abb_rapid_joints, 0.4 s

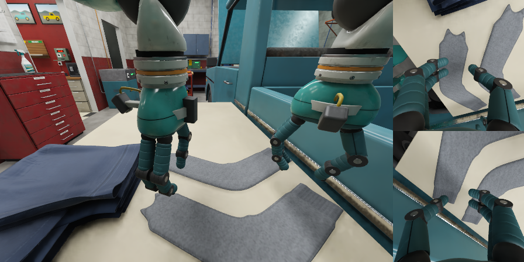R joints 60 56 -49 118 73 -99 14, 401 -192 904, 5 -2 -100, 59 81 1, 38, tips 0 -28 146, 12 26 146, -12 27 146. L joints 99 41 -92 110 -92 71 69, 389 39 901, 5 0 -100, 94 -34 5, 37, tips 0 28 145, 12 -27 147, -12 -27 146. Torso joints 483. Base. Head 0 26. Camera 200 0 1070, 90 0 -43, 0 -100 0
T_ROB_R: MoveAbsJ [60.1,56.0,-49.2,117.8,73.3,-99.4,14.1], vmax, fine, tool0;
T_ROB_R: g_MoveTo 37.5;
T_ROB_R: Set_thumb [0.0,-28.0,145.6];
T_ROB_R: Set_index [11.5,26.5,146.3];
T_ROB_R: Set_middle [-11.5,26.9,146.5];
T_ROB_L: MoveAbsJ [99.2,41.2,-92.1,110.1,-91.9,70.7,69.4], vmax, fine, tool0;
T_ROB_L: g_MoveTo 37.3;
T_ROB_L: Set_thumb [0.0,27.5,145.4];
T_ROB_L: Set_index [11.5,-26.8,146.8];
T_ROB_L: Set_middle [-11.5,-27.0,146.2];
Set_torso [482.8];
Set_base [0.0,0.0,0.0];
Set_head [0.0,25.8];

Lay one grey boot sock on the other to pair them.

T_ROB_R: MoveAbsJ [55.9,57.0,-47.6,119.1,72.8,-98.6,27.5], vmax, fine, tool0;
T_ROB_R: g_MoveTo 38.1;
T_ROB_R: Set_thumb [0.0,-28.2,145.8];
T_ROB_R: Set_index [11.5,27.1,146.5];
T_ROB_R: Set_middle [-11.5,27.2,146.5];
T_ROB_L: MoveAbsJ [97.9,39.3,-92.5,109.4,-91.7,70.3,68.2], vmax, fine, tool0;
T_ROB_L: g_MoveTo 37.9;
T_ROB_L: Set_thumb [0.0,27.8,145.5];
T_ROB_L: Set_index [11.5,-27.1,147.1];
T_ROB_L: Set_middle [-11.5,-27.4,146.3];
Set_base [0.0,0.1,0.0];
